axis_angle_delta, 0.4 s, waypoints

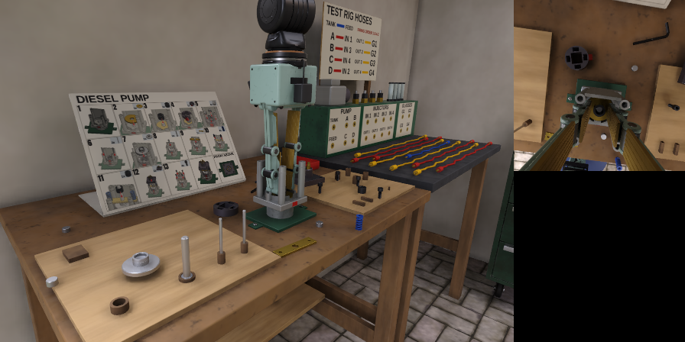R 607 -66 79, 0 0 -100, 3 -100 0, 34. Camera 141 435 283, 71 -65 -26, -68 -74 1

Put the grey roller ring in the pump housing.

position: 0.0 0.0 1.0; gripper: 2.9
